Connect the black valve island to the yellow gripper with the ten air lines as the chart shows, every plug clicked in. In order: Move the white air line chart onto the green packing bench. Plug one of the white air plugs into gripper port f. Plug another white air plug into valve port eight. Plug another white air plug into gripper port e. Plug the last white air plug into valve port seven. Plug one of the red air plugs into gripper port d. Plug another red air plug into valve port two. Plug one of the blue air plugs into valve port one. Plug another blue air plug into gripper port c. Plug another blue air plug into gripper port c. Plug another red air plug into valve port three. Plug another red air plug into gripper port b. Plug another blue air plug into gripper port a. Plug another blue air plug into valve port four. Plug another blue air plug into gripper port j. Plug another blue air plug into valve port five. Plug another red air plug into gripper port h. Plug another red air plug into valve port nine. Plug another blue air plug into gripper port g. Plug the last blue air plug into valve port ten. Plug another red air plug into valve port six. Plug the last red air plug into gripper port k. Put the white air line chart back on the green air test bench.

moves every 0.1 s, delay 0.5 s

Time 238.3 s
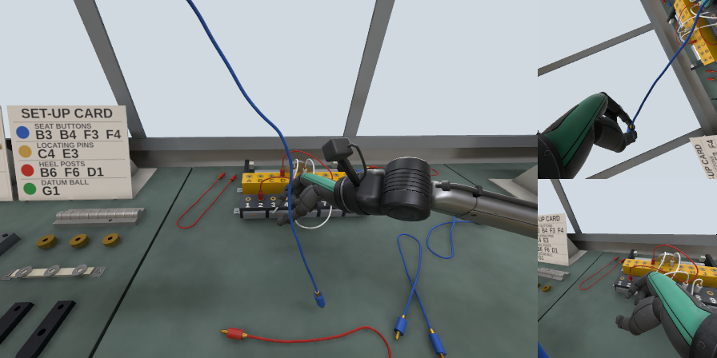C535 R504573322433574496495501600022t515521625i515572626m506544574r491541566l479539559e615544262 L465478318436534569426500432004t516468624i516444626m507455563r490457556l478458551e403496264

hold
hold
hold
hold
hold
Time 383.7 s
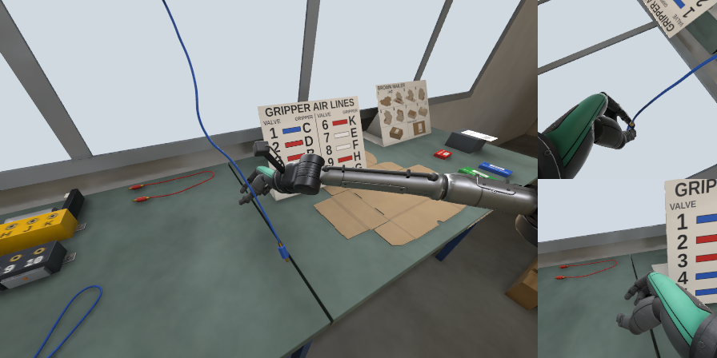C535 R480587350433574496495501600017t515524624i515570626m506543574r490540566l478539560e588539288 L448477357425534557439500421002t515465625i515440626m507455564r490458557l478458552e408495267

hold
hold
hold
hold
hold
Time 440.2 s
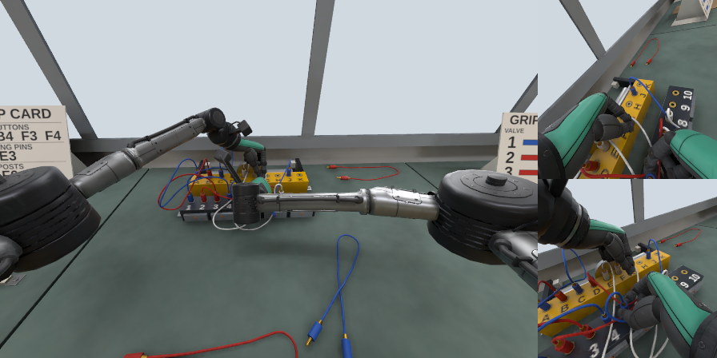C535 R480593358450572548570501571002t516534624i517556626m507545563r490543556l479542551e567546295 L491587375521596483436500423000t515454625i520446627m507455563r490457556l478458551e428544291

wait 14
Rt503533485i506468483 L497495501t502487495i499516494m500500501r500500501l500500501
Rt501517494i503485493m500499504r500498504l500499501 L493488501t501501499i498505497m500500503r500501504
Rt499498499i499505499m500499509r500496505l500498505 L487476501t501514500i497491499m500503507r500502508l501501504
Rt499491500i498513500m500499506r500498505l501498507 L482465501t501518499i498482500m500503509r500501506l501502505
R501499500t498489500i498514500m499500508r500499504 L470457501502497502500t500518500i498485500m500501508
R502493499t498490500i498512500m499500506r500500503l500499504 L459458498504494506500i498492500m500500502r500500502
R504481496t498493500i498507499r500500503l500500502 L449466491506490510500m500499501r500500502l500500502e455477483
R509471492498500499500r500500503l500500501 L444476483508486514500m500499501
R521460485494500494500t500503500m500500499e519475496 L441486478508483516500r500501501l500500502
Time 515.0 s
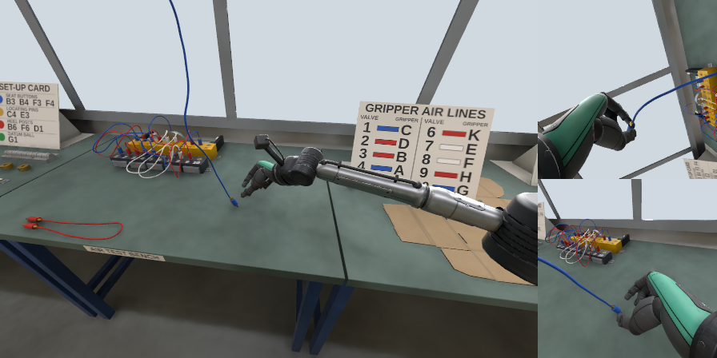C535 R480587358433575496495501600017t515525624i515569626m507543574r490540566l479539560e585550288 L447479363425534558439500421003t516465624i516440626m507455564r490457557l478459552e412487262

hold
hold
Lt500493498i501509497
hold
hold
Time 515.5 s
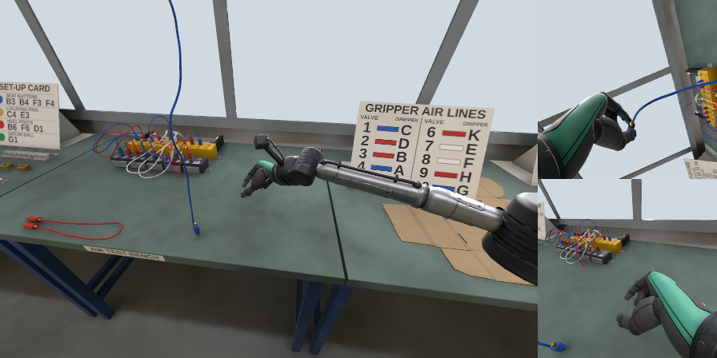C535 R480587358433575496495501600017t515525624i515569626m507543574r490540566l479539560e585550288 L448479363425534558439500421003t516465624i516440626m507455564r490457557l478459552e412487262

hold
hold
hold
hold
hold
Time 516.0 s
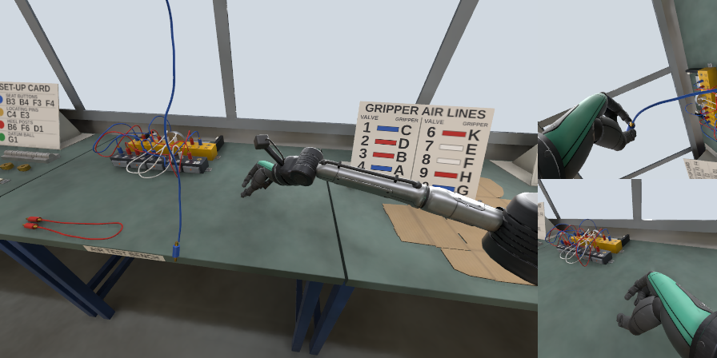C535 R480587358433575496495501600017t515525624i515569626m507543574r490540566l479539560e585550288 L448479363425534558439500421003t516466624i516440626m507455564r490457557l478459552e412487262

hold
hold
hold
hold
hold
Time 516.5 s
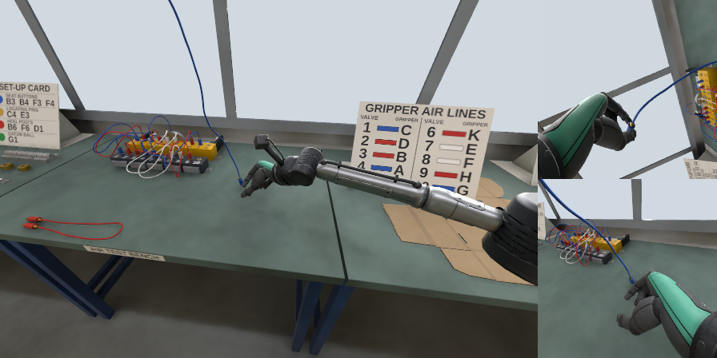C535 R480587358433575496495501600017t515525624i515569626m507543574r490540566l479539560e585550288 L448479363425534558439500421003t516466624i516440626m507455564r490457557l478459552e412487262

hold
hold
hold
hold
hold
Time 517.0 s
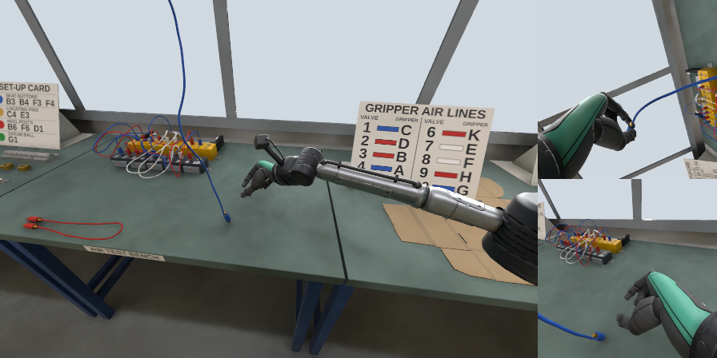C535 R480587358433575496495501600017t515525624i515569626m507543574r490540566l479539560e585550288 L448479363425534558439500421003t515466624i516440626m507455564r490457557l478459552e412487262

hold
hold
hold
hold
hold
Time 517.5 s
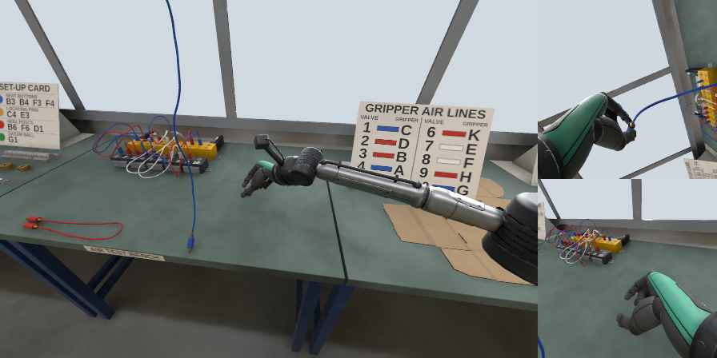C535 R480587358433575496495501600017t515525624i515569626m507543574r490540566l479539560e585550288 L448479363425534558439500421003t515466624i516440626m507455564r490457557l478459552e412487262

hold
hold
hold
hold
hold
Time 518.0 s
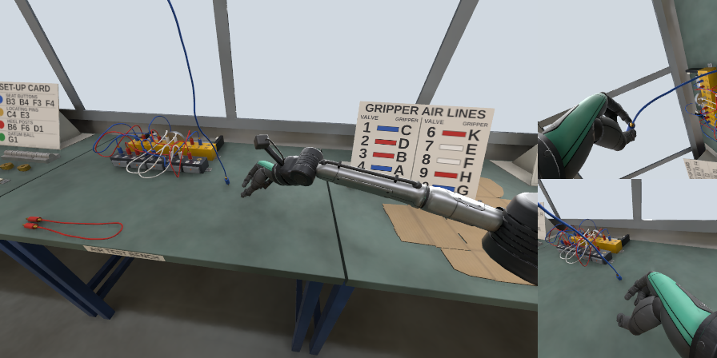C535 R480587358433575496495501600017t515525624i515569626m507543574r490540566l479539560e585550288 L448479363425534558439500421003t515466624i516440626m507455564r490457557l478459552e412487262

hold
hold
hold
hold
hold
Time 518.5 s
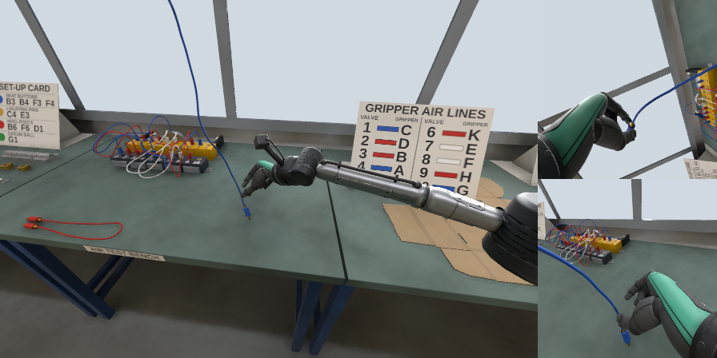C535 R480587358433575496495501600017t515525624i515569626m507543574r490540566l479539560e585550288 L448479363425534558439500421003t515466624i516440626m507455564r490457557l478459552e412487262

hold
hold
hold
hold
hold
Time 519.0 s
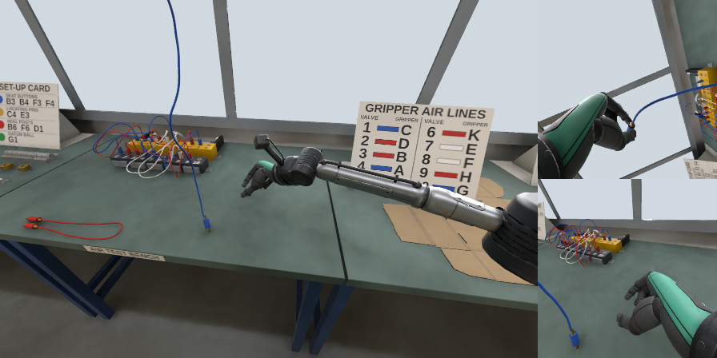C535 R480587358433575496495501600017t515525624i515569626m507543574r490540566l479539560e585550288 L448479363425534558439500421003t515466624i516440626m507455564r490457557l478459552e412487262

hold
hold
hold
hold
hold
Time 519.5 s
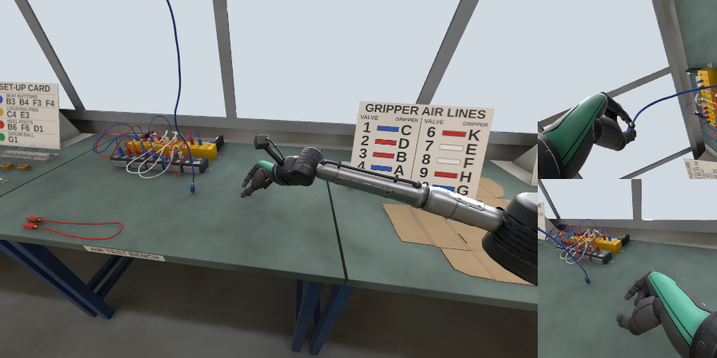C535 R480587358433575496495501600017t515525624i515569626m507543574r490540566l479539560e585550288 L448479363425534558439500421003t515466624i516440626m507455564r490457557l478459552e412487262

hold
hold
hold
hold
hold
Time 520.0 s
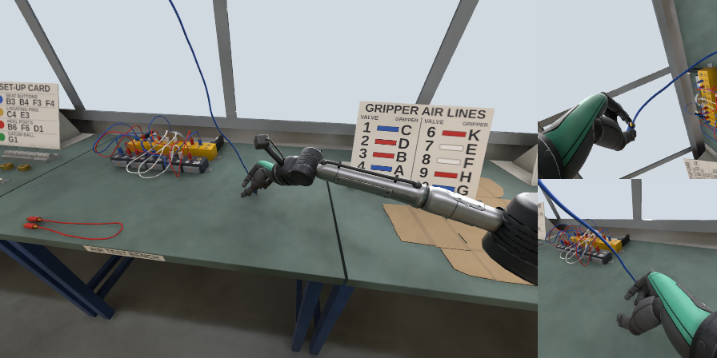C535 R480587358433575496495501600017t515525624i515569626m507543574r490540566l479539560e585550288 L448479363425534558439500421003t515466624i516440626m507455564r490457557l478459552e412487262

hold
hold
hold
hold
hold
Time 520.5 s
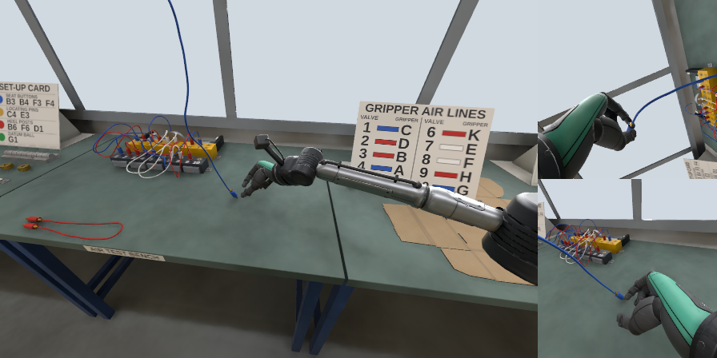C535 R480587358433575496495501600017t515525624i515569626m507543574r490540566l479539560e585550288 L448479363425534558439500421003t515466624i516440626m507455564r490457557l478459552e412487262

hold
hold
hold
hold
hold
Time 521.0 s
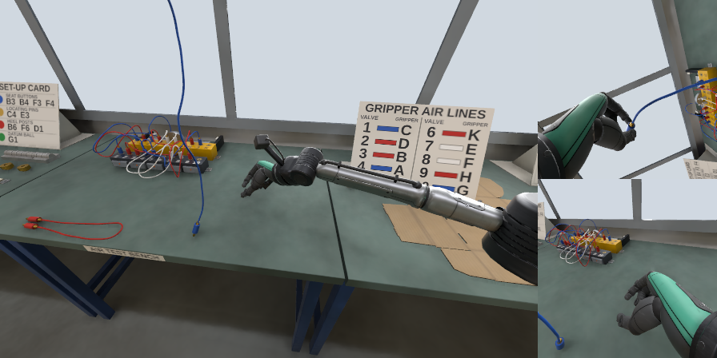C535 R480587358433575496495501600017t515525624i515569626m507543574r490540566l479539560e585550288 L448479363425534558439500421003t515466624i516440626m507455564r490457557l478459552e412487262

hold
hold
hold
hold
hold
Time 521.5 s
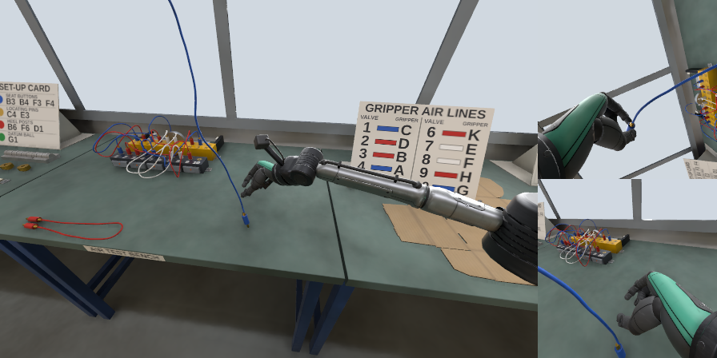C535 R480587358433575496495501600016t515525624i515569626m507543574r490540566l479539560e585550288 L448479363425534558439500421003t515466624i516440626m507455564r490457557l478459552e412487262

hold
hold
hold
hold
hold
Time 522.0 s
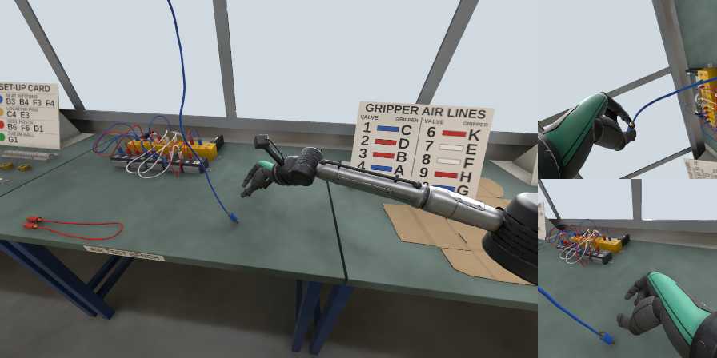C535 R480587358433575496495501600016t515525624i515569626m507543574r490540566l479539560e585550288 L448479363425534558439500421003t515466624i516440626m507455564r490457557l478459552e412487262

hold
hold
hold
hold
hold
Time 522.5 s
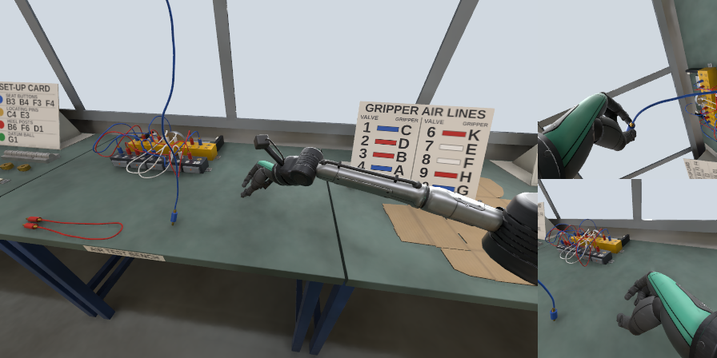C535 R480587358433575496495501600016t515525624i515569626m507543574r490540566l479539560e585550288 L448479363425534558439500421003t515466624i516440626m507455564r490457557l478459552e412487262

hold
hold
hold
hold
hold
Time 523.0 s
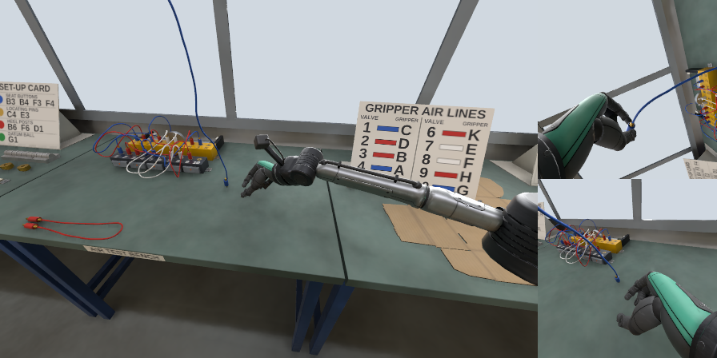C535 R480587358433575496495501600016t515525624i515569626m507543574r490540566l479539560e585550288 L448479363425534558439500421003t515466624i516440626m507455564r490457557l478459552e412487262

hold
hold
hold
hold
hold
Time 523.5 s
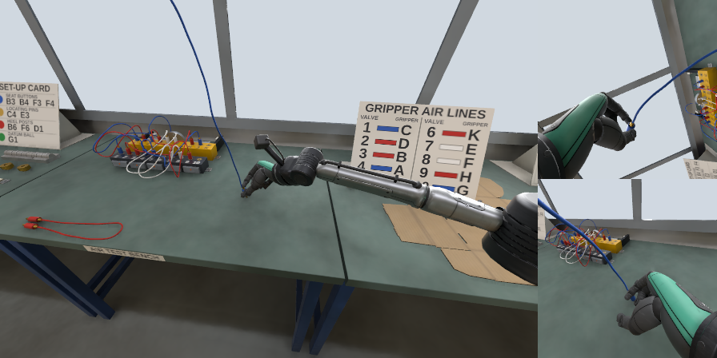C535 R480587358433575496495501600016t515525624i515569626m507543574r490540566l479539560e585550288 L448479363425534558439500421003t515466624i516440626m507455564r490457557l478459552e412487262

hold
hold
hold
hold
hold
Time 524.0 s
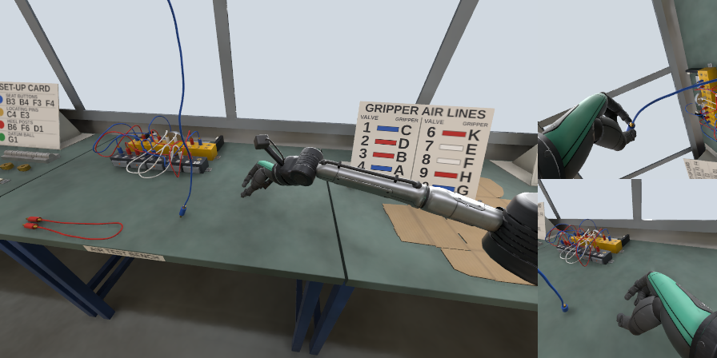C535 R480587358433575496495501600016t515525624i515569626m507543574r490540566l479539560e585550288 L448479363425534558439500421003t515466624i516440626m507455564r490457557l478459552e412487262

hold
hold
hold
hold
hold
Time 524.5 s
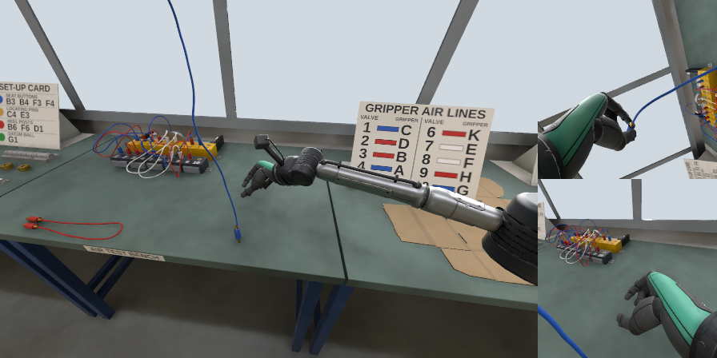C535 R480587358433575496495501600016t515525624i515569626m507543574r490540566l479539560e585550288 L448479363425534558439500421003t515466624i516440626m507455564r490457557l478459552e412487262

hold
hold
hold
hold
hold
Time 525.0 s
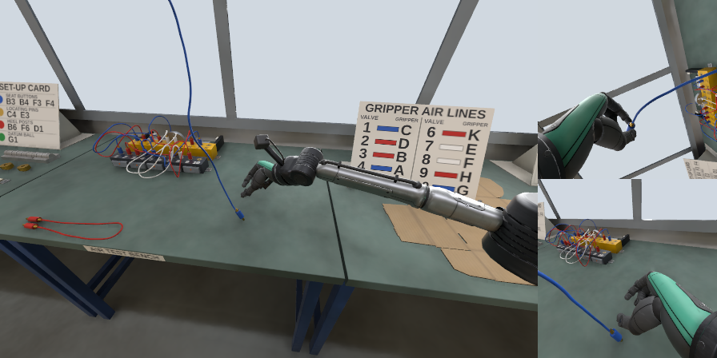C535 R480587358433575496495501600016t515525624i515569626m507543574r490540566l479539560e585550288 L448479363425534558439500421003t515466624i516440626m507455564r490457557l478459552e412487262

hold
hold
hold
hold
hold
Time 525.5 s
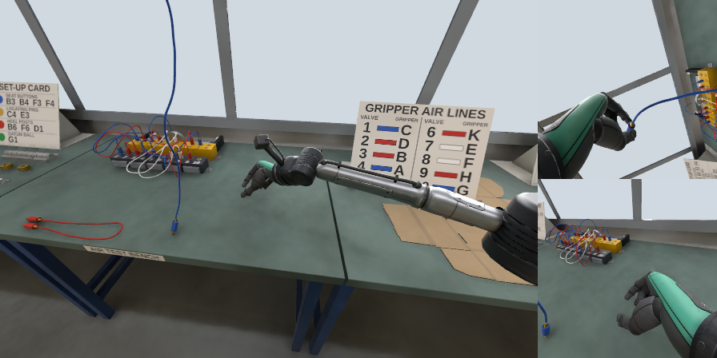C535 R480587358433575496495501600016t515525624i515569626m507543574r490540566l479539560e585550288 L448479363425534558439500421003t515466624i516441626m507455564r490457557l478459552e412487262

hold
hold
hold
hold
hold
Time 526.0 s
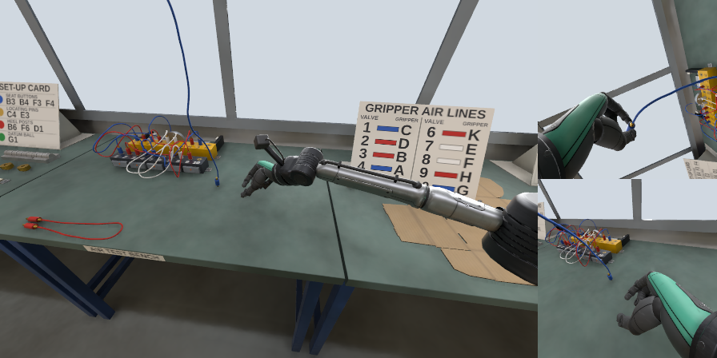C535 R480587358433575496495501600016t515525624i515569626m507543574r490540566l479539560e585550288 L448479363425534558439500421003t515466624i516440626m507455564r490457557l478459552e412487262

hold
hold
hold
hold
hold
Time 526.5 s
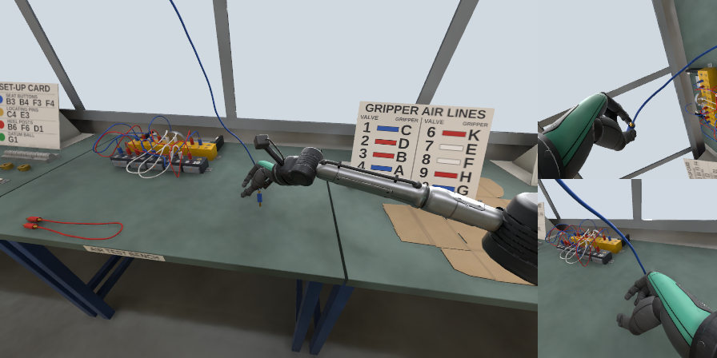C535 R480587358433575496495501600016t515525624i515569626m507543574r490540566l479539560e585550288 L448479363425534558439500421003t515466624i516440626m507455564r490457557l478459552e412487262

hold
hold
hold
hold
hold
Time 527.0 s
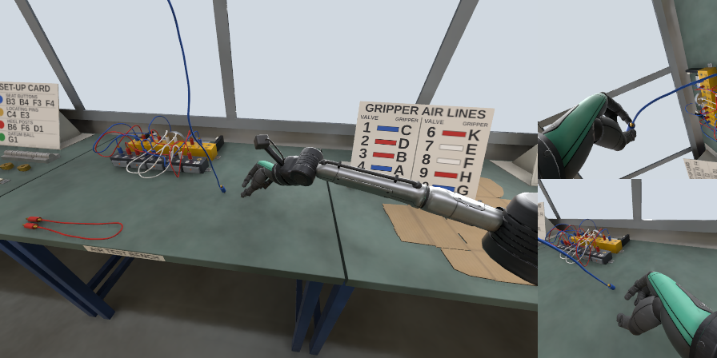C535 R480587358433575496495501600016t515525624i515569626m507543574r490540566l479539560e585550288 L448479363425534558439500421003t515466624i516440626m507455564r490457557l478459552e412487262

hold
hold
hold
hold
hold
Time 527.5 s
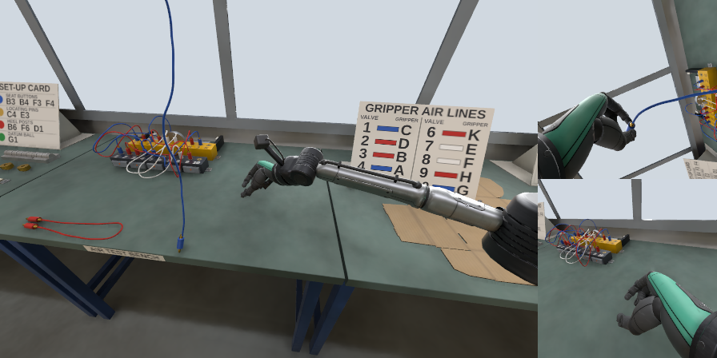C535 R480587358433575496495501600016t515525624i515569626m507543574r490540566l479539560e585550288 L448479363425534558439500421003t515466624i516441626m507455564r490457557l478459552e412487262

hold
hold
hold
hold
hold
